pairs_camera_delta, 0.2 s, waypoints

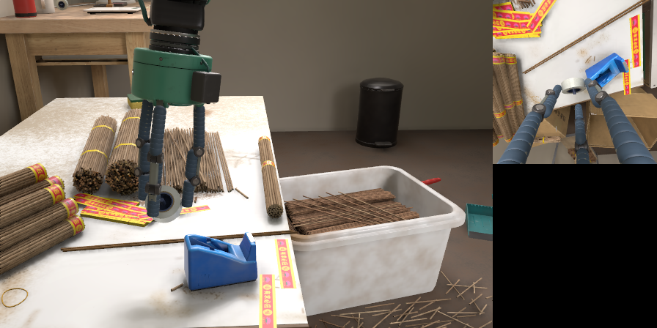R -117 47 656, -12 96 24, 92 1 40, 57. Camera 409, -1 -93 -37

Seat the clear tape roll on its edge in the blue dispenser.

position x=+18 y=+2 z=-8 rotation rx=+7.8 ry=-2.8 rz=+0.3 grip=-4
